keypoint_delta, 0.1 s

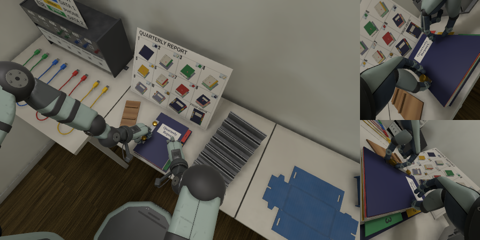R -49 796 244, -9 89 45, -15 -45 88, 16, tips 13 26 103, 20 55 106, 5 55 105, -8 33 56. L -166 797 282, 0 100 -1, -73 0 -69, 22, tips 12 -22 105, 20 -54 105, 5 -57 105, -9 -34 55. Base. Camera 841, -2 91 42, 100 2 0

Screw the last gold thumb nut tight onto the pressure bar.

R500510499505513476496490522t496474501i500500500m500500500r500500500 L497501504497499497504499503t500500500i500498500m499500500r500500500 B500500500
